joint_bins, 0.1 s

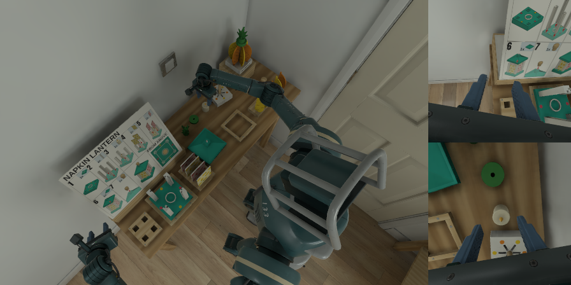R joints 57 42 -45 65 -119 96 -64, 558 -379 108, 1 3 -100, 97 -26 1, 56. L joints 54 58 -38 88 -100 67 -13, 599 344 258, 58 -35 -73, -51 -86 1, 42. Torso joints 435. Base. Camera 205 239 1247, 17 -35 -92, -90 -44 1

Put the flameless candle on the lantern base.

128 128 127 128 127 128 128 131 128 130 127 127 120 127 140 98 128 128 128 128
